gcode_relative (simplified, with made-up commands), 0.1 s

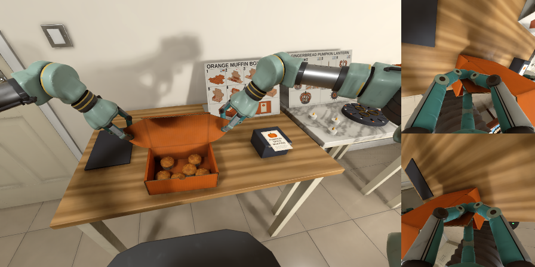R 563 -167 166, 16 45 -88, -74 -53 -41, 0, tips 0 -7 146, 7 2 146, -7 5 147. L 567 162 166, 15 -45 -88, 73 -55 41, 0, tips 0 5 146, 7 -4 146, -9 -7 146. Base. Head -8 40. Camera 111 -13 525, 76 -11 -64, -15 -99 0

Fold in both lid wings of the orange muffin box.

T1 G91 G1 X-2.9 Y1.4 Z0.1 A-0.1 B0.6 C-2.6 S6.6
T1 M100 (middle) -1.0 0.0 -0.1
T2 G91 G1 X-2.3 Y-1.4 Z0.0 A0.1 B0.4 C2.8 S0.5
T2 M100 (thumb) 0.0 -1.7 -1.1
T2 M100 (index) -2.1 1.0 -1.4
T2 M100 (middle) 1.8 1.1 -1.5
